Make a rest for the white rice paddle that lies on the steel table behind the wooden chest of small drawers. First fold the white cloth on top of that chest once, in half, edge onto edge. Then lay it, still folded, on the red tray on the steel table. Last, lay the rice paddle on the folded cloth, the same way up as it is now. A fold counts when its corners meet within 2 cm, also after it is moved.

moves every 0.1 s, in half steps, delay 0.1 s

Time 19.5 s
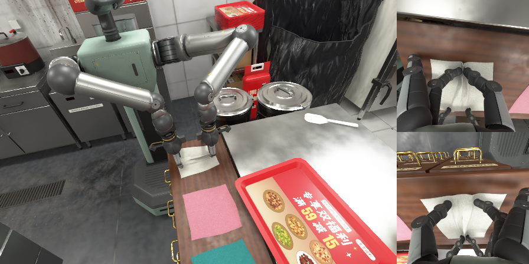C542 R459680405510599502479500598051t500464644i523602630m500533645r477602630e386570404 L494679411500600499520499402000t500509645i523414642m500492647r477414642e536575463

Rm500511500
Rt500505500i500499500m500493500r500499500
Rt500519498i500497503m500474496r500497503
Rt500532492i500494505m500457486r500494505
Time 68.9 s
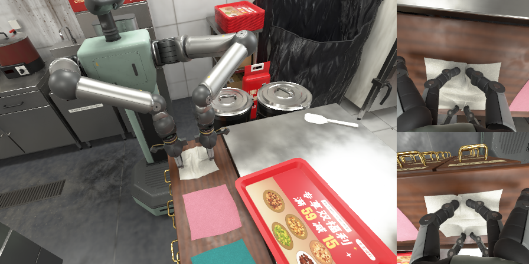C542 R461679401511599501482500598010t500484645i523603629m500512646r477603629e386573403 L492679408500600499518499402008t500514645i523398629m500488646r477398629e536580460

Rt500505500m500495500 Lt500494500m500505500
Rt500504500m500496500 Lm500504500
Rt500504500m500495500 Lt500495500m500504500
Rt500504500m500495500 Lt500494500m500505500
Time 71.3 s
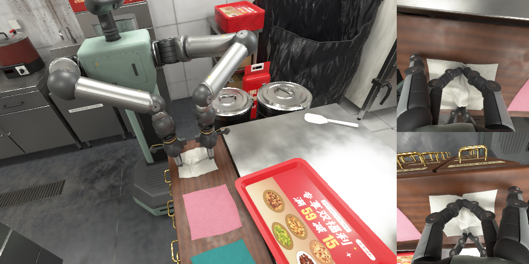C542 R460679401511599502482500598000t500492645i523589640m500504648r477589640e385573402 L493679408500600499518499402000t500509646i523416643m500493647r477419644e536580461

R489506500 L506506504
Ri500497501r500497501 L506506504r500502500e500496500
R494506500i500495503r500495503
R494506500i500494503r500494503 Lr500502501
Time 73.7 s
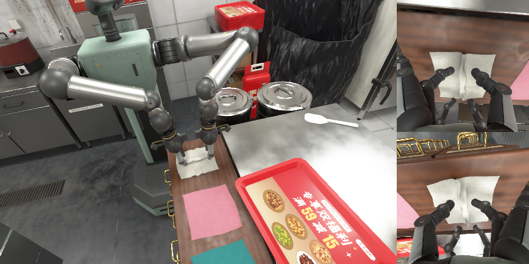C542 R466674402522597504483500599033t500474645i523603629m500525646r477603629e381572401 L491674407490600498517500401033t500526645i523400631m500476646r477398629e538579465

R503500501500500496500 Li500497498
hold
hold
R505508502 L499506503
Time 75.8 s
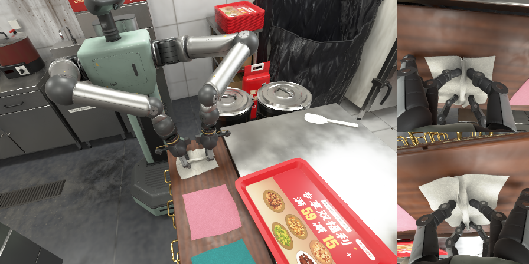C542 R468679402524597503484501599024t500478645i523603629m500520646r477603629e383576400 L490680407490599497517499401007t500515642i523410639m500490643r477413641e538581464

Rm500495500 Lt500497500i500504502m500503500
Rt500506500m500495500 Lt500497500i500505503m500503500
Rt500506500m500494500 Lt500497500i500505503m500503499
Rt500506500m500495500 Lt500497500m500504499
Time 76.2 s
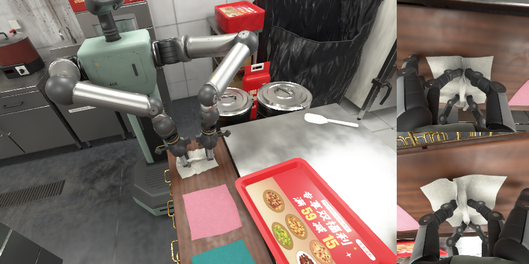C542 R468679402524597503484501599014t500482645i523603629m500514647r477603629e383576400 L490680407490599497517499401001t500512642i523415642m500493643r477414642e538581464

Rt500506500m500494500 Lt500497500i500502501
Rt500507499m500494499 Lt500496500
Rt500507499m500494500
Rt500507499m500495500 Lt500496499i500501500m500505498
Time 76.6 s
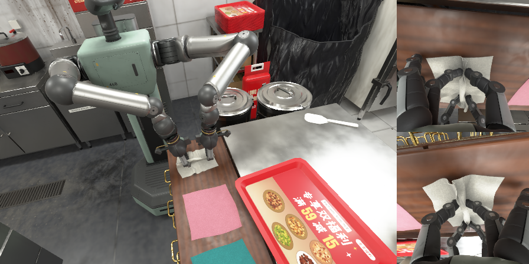C542 R468679402524597503484501599003t500487646i523603629m500508647r477603629e383576400 L490680407490599497517499401001t500511643i523418644m500493644r477414642e538581464

Rm500495500 Lt500496499
Rt500506499m500494499 Li500502501m500506498
Rt500507499m500494499 Li500503501
Rt500504498m500495497
Rt500508497i500498502m500489495r500498502 Lt500495499
Rt500512495i500494505m500484492r500494505
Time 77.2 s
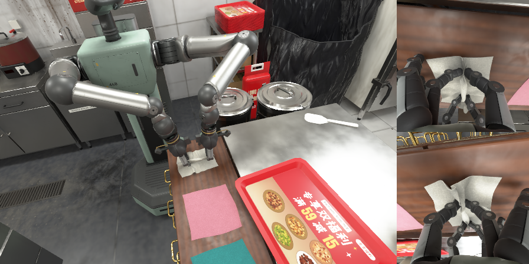C542 R468679402524597503484501599000t500488646i523602629m500506647r477602629e383576400 L490680407490599497517499401000t500511643i523422645m500493644r477413642e538581464

Ri500492506r500492506
Ri500493505r500493505
Ri500494505r500494505 Lm500507497
Ri500493504r500493504 Lt500495498
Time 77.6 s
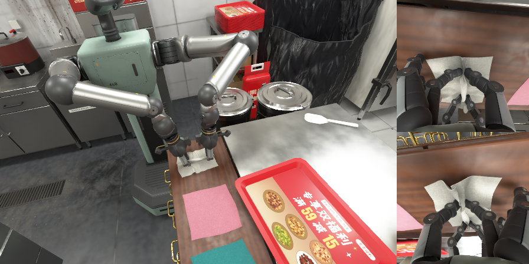C542 R468679402525597503484501599000t500488646i523594636m500505647r477594636e383576400 L490680407490599497517499401000t500511644i523422645m500493644r477413642e538581464

Ri500493504r500493504
Ri500493504r500493504
Ri500493504r500493504 L498498505503500497500
Ri500493504r500493504 L498492505502500493500
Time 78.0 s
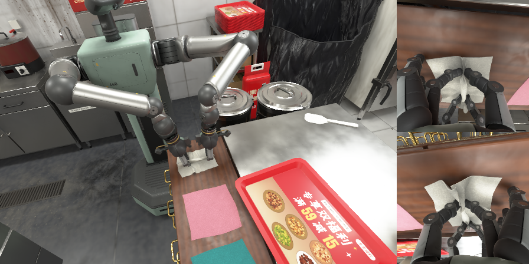C542 R468679402524597503484501599000t500488646i523586641m500505647r477585641e383576400 L491680407491600498517500401000t500511643i523422645m500493644r477413642e537581464

Ri500493504r500493504 L496492501
Ri500495502r500495502 L498494501501500497500
hold
Ri500497501 L498498501
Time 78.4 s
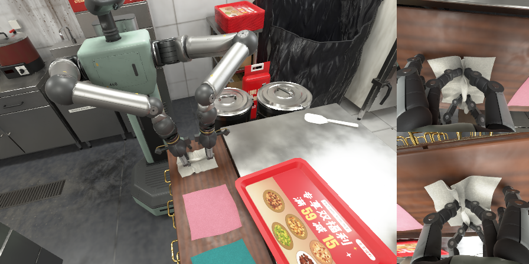C542 R468679402524597503484501599000t500488646i523580644m500505647r477579645e383576400 L491679407494600499517500401000t500511643i523422645m500493644r477413642e537580463

Lr500497498
L498496501500500494500t500498499i500494497m500503499r500496497
L496494501500500489500t500503500i500484491m500496501r500492494
L496494501501500491500t500507501i500482489m500492502r500486489
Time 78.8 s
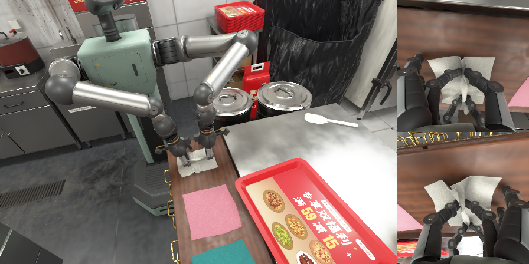C542 R468679402524597503484501599000t500488646i523580644m500505647r477578645e383576400 L490678407498600499517499401002t500511644i523416642m500492644r477412641e536579460

L497496503502500495500t500508501m500491502r500487490
L498498505t500506501i500489492r500489491e495492493
L500498504t500503501m500497501
L499498503i500495496r500493494
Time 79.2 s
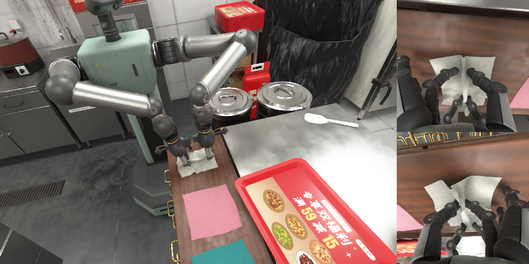C542 R468679402524597503484501599000t500488646i523580644m500505647r477578645e383576400 L490678408500600500517500401017t500518645i523399631m500484646r477402634e535578459

Lr500496496
Lr500496496
hold
Li500499499
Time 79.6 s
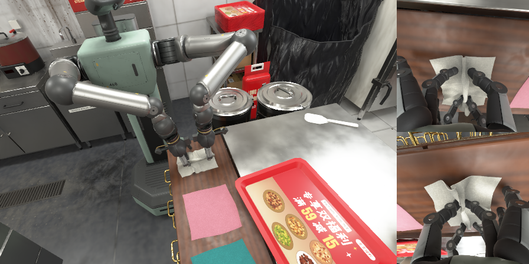C542 R468679402524597503484501599000t500488646i523580644m500505647r477578645e383576400 L490678408500600500517500401018t500519645i523398630m500483647r477398629e535578459

L499504503
L499508503
L498508501
L498508501
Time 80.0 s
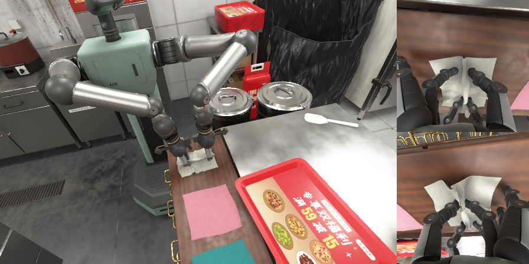C542 R468679402524597503484501599000t500488646i523579644m500505647r477578645e383576400 L490679408500600500517500401017t500518645i523399630m500483647r477397629e535578459

Li500498498
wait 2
Lt500497500m500503500
Lt500496500m500505500
Lt500496500i500498498
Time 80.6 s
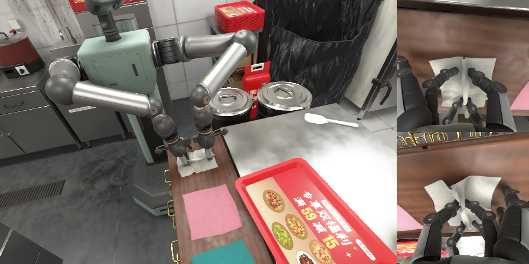C542 R468679402524597503484501599000t500489646i523579644m500506647r477578645e383576400 L490680408500600499517499401013t500516645i523399631m500486646r477397629e535579459

Lt500496500m500504500
Lt500496500m500504500
Lm500504501
Lt500496501m500504501
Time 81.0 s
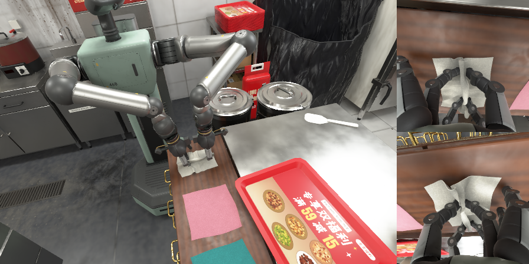C542 R468679402524597503484501599000t500489646i523579644m500506647r477578645e383576400 L490680408500600499517499401003t500512644i523399631m500491646r477397629e535579459

Lm500504501
Lt500496500m500505500
Lt500495500m500506500
Lt500497499i500498498m500505498r500501501
Lt500493497i500501500m500510495r500503503
Lt500490496i500504503m500515493r500506505
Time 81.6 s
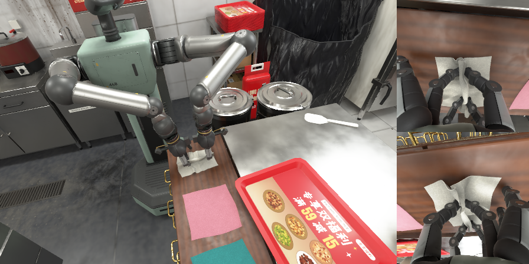C542 R468679402524597503484501599000t500489646i523579644m500506647r477578645e383576400 L490679408500600499517499401000t500510646i523400631m500493647r477398629e535579459

Lt500490496i500506505r500506505
Li500505504r500506505
Li500504502r500506505
Li500503502r500507505
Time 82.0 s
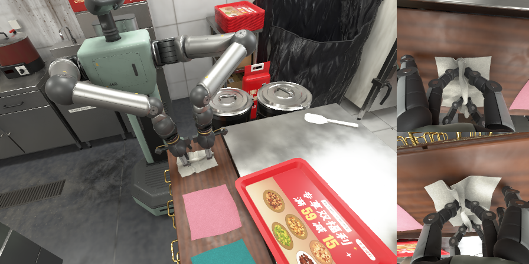C542 R468679402524597503484501599000t500489646i523579644m500506647r477578645e383576400 L490679408500600499517499401000t500510645i523408638m500493647r477404635e535579459

Li500503502r500507504
Li500505503r500507504
R498502505 L500500504i500504502r500507504
R495492504 L500492504r500507504
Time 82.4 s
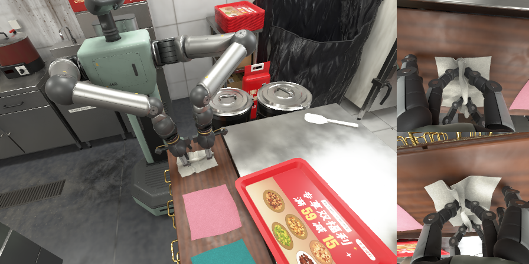C542 R468679402524597504484501599000t500489646i523579644m500506647r477578645e383576400 L490679408500600499517499401000t500510645i523413641m500493647r477413640e535579459

R494480502 L498480501i500503502r500507504
R493468498t500510496m500486494 L497468499i500505502
R490462495t500508497i500501500m500490496r500501500 L496460495i500504502r500504502
R488460490t500507497i500505498m500491496r500505498 L494458489
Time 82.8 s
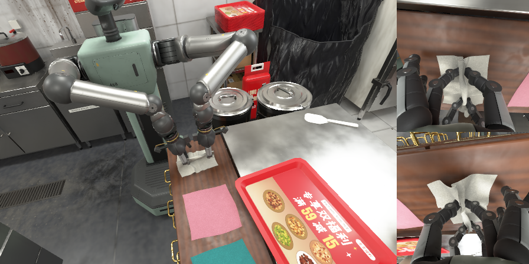C542 R468675402524597504483500599000t500489646i523578645m500506648r477578645e381573400 L491675408500600500517500401000t500510645i523418643m500493647r477420644e535576460

R486458484i500507496r500507497 L491460482i500503501
R481462477i500507496r500507496 L487462477e485472482
R479466472i500506497r500506497 L484464469i500503501r500501500e475462473
R478470470500498500500t500508497m500489496r500503498 L483470466e472462470
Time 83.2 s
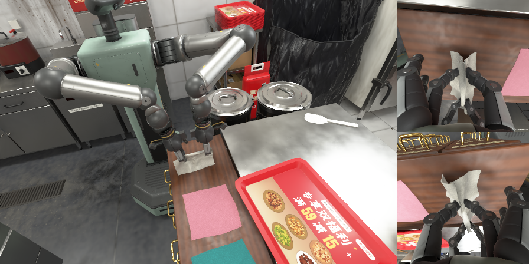C542 R465666398524597504483500599000t500489646i523585641m500506648r477585641e376568400 L488666403500600500517500401000t500510645i523421645m500493647r477422645e531570456

R477476468i500500501m500488495r500500499 L481476466500498500500
R477484466t500509496i500496502m500487494r500497502 L481484466
R477490468t500510496i500497502m500486494r500495503 L483492466
R479496472t500511496i500498501m500485493r500495503 L484496468499498498500
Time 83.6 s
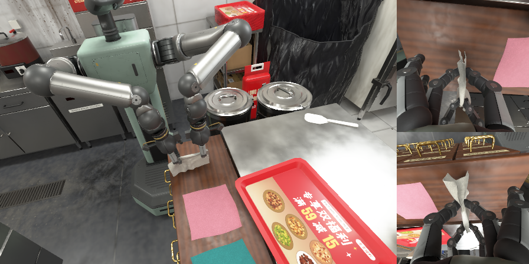C542 R460662390524597504483500598000t500489646i523585642m500506648r477586641e372565398 L484662395500600500517500402000t500510645i523422645m500493647r477423645e526566450

R480500475t500511495i500497502m500484492r500495503 L486498473
R482502479500498500500i500497501r500496502 L488502479
R486502486r500497501 L491502486
Ri500498501 L496500495
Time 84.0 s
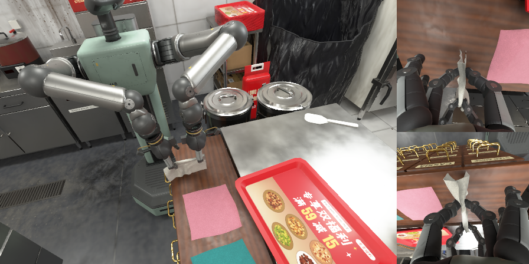C542 R457662385524597505482500598000t500489646i523582643m500506648r477580644e370566398 L481662389500600500518500402000t500510645i523422645m500493647r477423645e523566445

Ri500496501r500499500
Ri500496502
hold
hold
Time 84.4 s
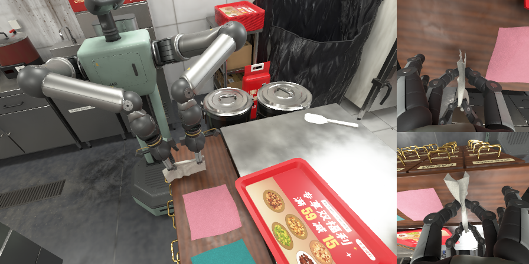C542 R457662385524597505482500598000t500489646i523579645m500506648r477578645e369566398 L481662389500600500518500402000t500510645i523422645m500493647r477423645e522566445

hold
hold
hold
hold
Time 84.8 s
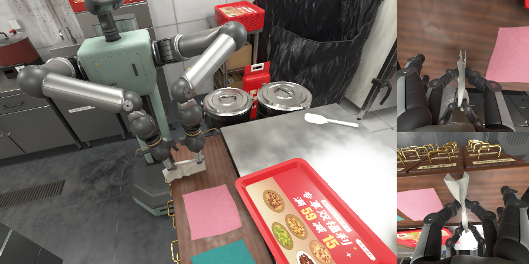C542 R457662385524597505482500598000t500489646i523578645m500506648r477578645e369566398 L481662389500600500518500402000t500510645i523422645m500493647r477423645e522566445

hold
hold
hold
R494512513e505500502 L499514513
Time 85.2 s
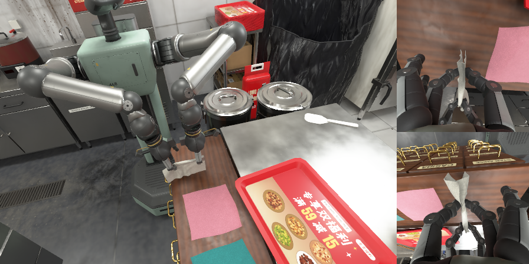C542 R457662385524597505482500598000t500489646i523578645m500506648r477578645e369566398 L481662389500600500518500402000t500510645i523422645m500493647r477423645e522566445

R492526524e504508499 L497526527
R491532533 L496532536
R490532538 L495534538
R488534543 L494534543
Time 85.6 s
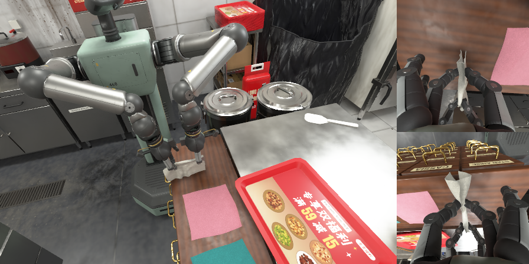C542 R456667390524597505482500598000t500489646i523578645m500506648r477578645e369568397 L480667394500600500518500402000t500510645i523422645m500493647r477423645e525569447

R488532543 L493534545
R488532543 L493534545
R488532543 L493532543
R490526536 L494528536
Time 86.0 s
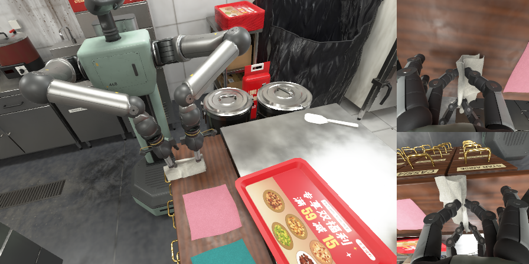C542 R455673397524597505482500598000t500489646i523578645m500506648r477578645e369571396 L479674401500600499518499402000t500510645i523422645m500493647r477423645e527572449

R490522529 L497522531e507506506
R494512517 L499512520e503502503
hold
hold
